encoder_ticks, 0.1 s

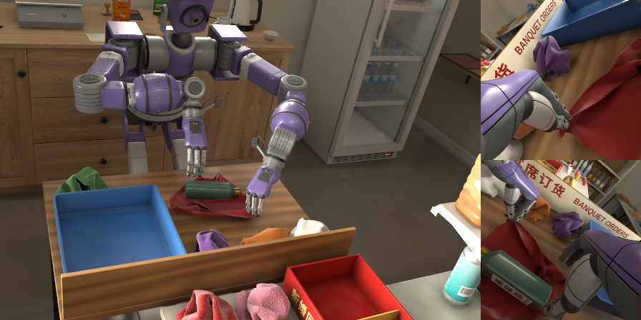R joints 119 32 -84 118 53 -97 91, 515 -54 120, -1 0 -100, 99 -16 -1, 74, tips 15 3 124, 21 91 125, 4 92 125, -13 92 122. L joints 119 29 -95 67 98 -46 -14, 671 79 49, 0 0 -100, -67 74 0, 0, tips 13 -41 125, 21 -51 126, 3 -48 126, -12 -47 121. Torso joints 338. Base. Camera 1686 -533 927, -75 40 -52, 38 91 16
3407,2417,1095,3394,2651,941,3079,74,15,3,124,21,91,125,4,92,125,-13,92,122,3399,2378,972,2805,3164,1521,1887,0,13,-41,125,21,-51,126,3,-48,126,-12,-47,121,338,0,0,2048

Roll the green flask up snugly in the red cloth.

3397,2361,1068,3356,2624,930,3134,74,15,2,124,21,91,125,4,91,125,-13,92,122,3391,2395,982,2810,3176,1514,1853,0,17,-59,119,20,-41,122,4,-43,123,-12,-47,121,339,0,0,2048
